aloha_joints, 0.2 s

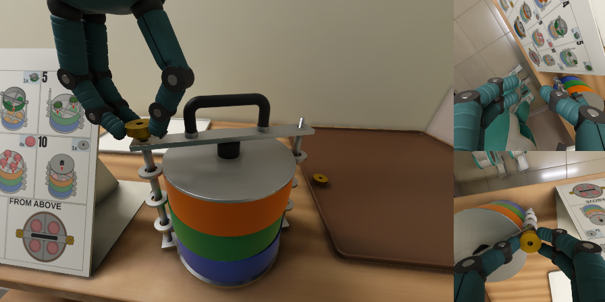R joints 107 24 -78 93 100 -85 15, 371 82 196, -1 0 -100, 25 97 0, 19, tips 0 -19 145, 12 16 146, -12 17 147. L joints 132 88 -100 121 -59 89 15, 342 255 335, 0 0 -100, 76 -65 0, 25, tips 0 22 146, 12 -21 147, -12 -21 146. Torso joints 481. Base. Head -1 30. Camera 199 -1 260, 87 -1 -50, -1 -100 0
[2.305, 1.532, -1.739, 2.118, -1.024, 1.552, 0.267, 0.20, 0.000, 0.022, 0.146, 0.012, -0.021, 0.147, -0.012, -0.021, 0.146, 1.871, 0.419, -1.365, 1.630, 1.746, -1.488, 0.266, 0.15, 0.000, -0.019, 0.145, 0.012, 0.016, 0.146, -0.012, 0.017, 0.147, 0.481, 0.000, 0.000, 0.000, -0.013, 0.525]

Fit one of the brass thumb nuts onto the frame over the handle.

[2.306, 1.532, -1.739, 2.117, -1.024, 1.553, 0.267, 0.20, 0.000, 0.021, 0.146, 0.012, -0.021, 0.147, -0.012, -0.021, 0.146, 1.869, 0.419, -1.366, 1.631, 1.743, -1.486, 0.267, 0.02, 0.000, -0.008, 0.141, 0.012, 0.008, 0.143, -0.012, 0.009, 0.145, 0.481, 0.000, 0.000, 0.000, -0.013, 0.525]
